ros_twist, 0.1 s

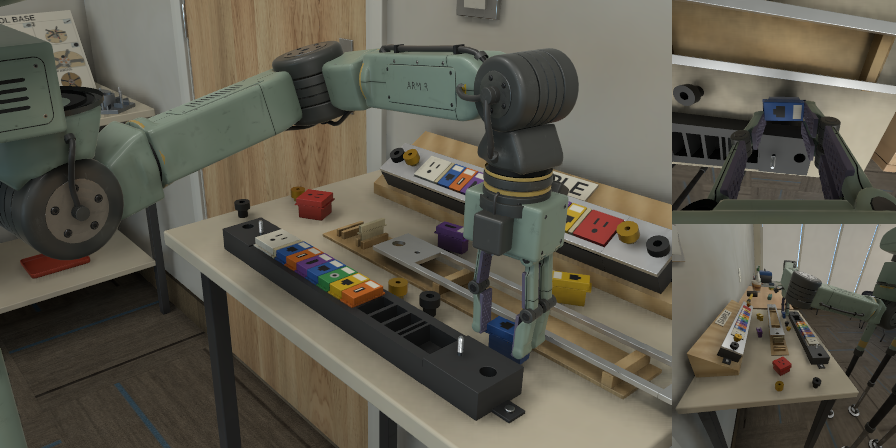R 560 -344 48, 0 0 -100, 13 -99 0, 44. Base. Camera 51 -738 438, 55 73 -40, 80 -61 -2

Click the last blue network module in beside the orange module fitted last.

twist: {linear: {x: -0.045, y: 0.098, z: 0.118}, angular: {x: 0.00, y: 0.00, z: 1.09}}
gripper: {position: 0.034}
cmd_vel: {linear: {x: 0.000, y: 0.000}, angular: {z: 0.00}}
